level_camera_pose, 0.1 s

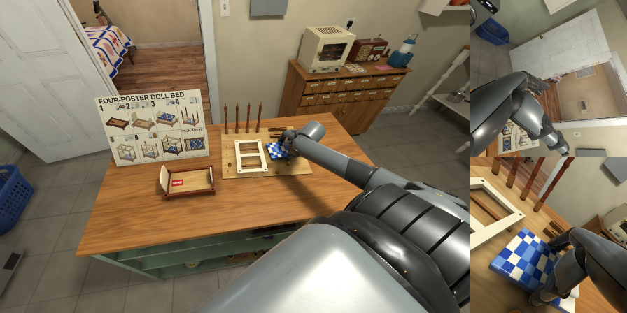R 242 628 585, 0 100 2, -18 -2 98, 95, tips 17 -7 123, 29 105 124, 6 103 125, -13 41 60. L -335 29 160, 25 -13 96, 88 -38 -28, 96, tips 17 13 122, 29 -106 123, 6 -107 125, -18 -107 121. Base. Head -33 50. Camera 660, 0 76 65, 100 0 0
R561657396500600502482498598095t500500500i500500500m500500500r500500500 L416507290525487596588462472096t500500500i500500500m500500500r500500500 B500500500 E500500

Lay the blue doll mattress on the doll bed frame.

R561655396500600502482498598080t501520502i499491503m500492501r500500499 E501500
